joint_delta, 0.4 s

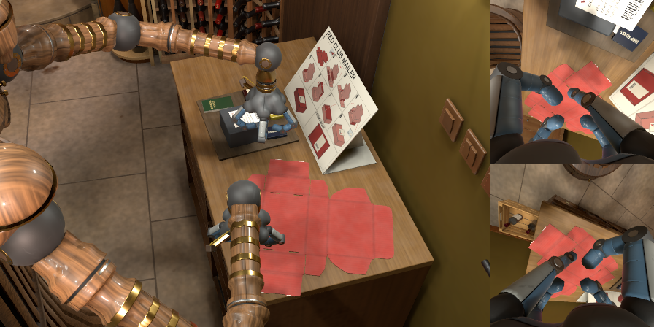R joints 53 60 -107 119 54 -82 8, 546 -106 960, 8 15 -99, 47 87 17, 15, tips 0 0 179, 34 0 132, 0 35 132, -34 0 132. L joints 42 64 -88 76 74 -84 -86, 746 240 961, -9 -15 -98, 48 86 -18, 15, tips 0 0 179, 34 0 132, 0 -34 132, -34 0 132. Torso joints 513. Base. Camera 224 -901 2329, 24 59 -77, 93 -38 0

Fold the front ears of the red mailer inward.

R500500501500501499500501t500500500i500500500m500500500r500500500 L499503497499503502501501t500500500i500500500m500500500r500500500 T462 B500500500
